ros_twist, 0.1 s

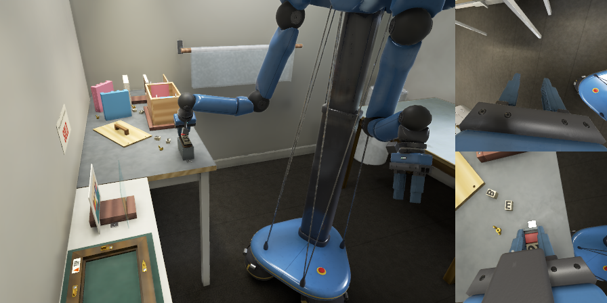R 371 -560 96, -25 -44 -86, -87 50 0, 27. L 381 391 210, 43 25 -87, -46 -77 -45, 44. Base. Camera 1226 432 717, -67 -56 -49, -65 76 2

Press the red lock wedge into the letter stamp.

right_twist: {linear: {x: 0.000, y: 0.000, z: 0.000}, angular: {x: 0.00, y: 0.00, z: 0.00}}
right_gripper: {position: 0.038}
left_twist: {linear: {x: 0.000, y: 0.000, z: 0.000}, angular: {x: 0.00, y: 0.00, z: 0.00}}
left_gripper: {position: 0.044}
cmd_vel: {linear: {x: 0.000, y: 0.000}, angular: {z: 0.00}}
